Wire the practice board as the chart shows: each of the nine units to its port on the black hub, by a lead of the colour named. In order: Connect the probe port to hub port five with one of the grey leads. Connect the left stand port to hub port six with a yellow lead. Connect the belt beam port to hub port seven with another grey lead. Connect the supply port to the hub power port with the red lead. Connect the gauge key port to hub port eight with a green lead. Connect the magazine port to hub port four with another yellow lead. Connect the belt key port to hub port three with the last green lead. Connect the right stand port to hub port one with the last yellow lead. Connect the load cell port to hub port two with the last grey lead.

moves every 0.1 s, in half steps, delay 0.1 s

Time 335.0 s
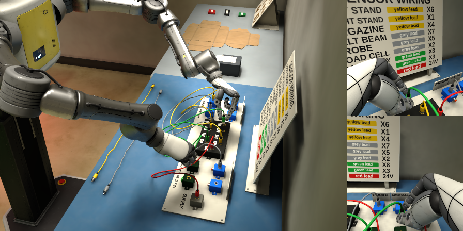C535 R514698474534585540582494443001t516538635i517562637m507549568r489546561e411609435 L551698533485584448407505535001t516462635i517439636m507451568r489454561e481626633

R495522504t503513496i502487496r500501499 L493522504t502488496i502511496m500500499r500500499
Rt502509497i501490497 Lt501492498i501507498
Rm500500502r500500501 L496500501t501493498i501506498m500500501r500501501
Rt501509498m500499503r500499503 Lt501492498m500501503r500501503
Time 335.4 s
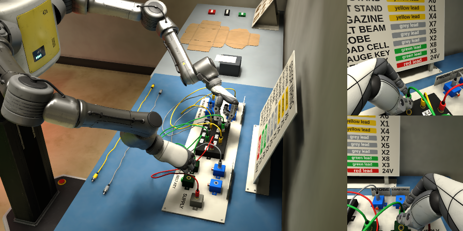C535 R514704474535585540581494442001t516538635i517562637m507549568r489547560e411614435 L551704533485584447406506535001t516462635i517438636m507451568r489454560e480632632

Rt501509498r500498503 Li501507498
Rt501509498m500499502r500499502 Lm500501503r500500502
hold
R497498505
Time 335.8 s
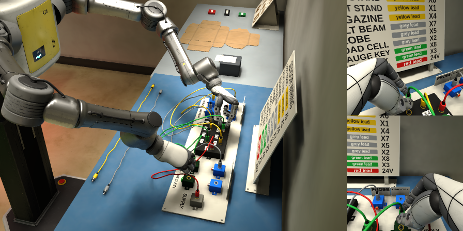C535 R514704474535585540581494442001t516537635i517562637m507548571r489545563e411615435 L551704532486584447406506534001t516462635i517438636m507452571r489455563e480632632

hold
L495498504
hold
hold
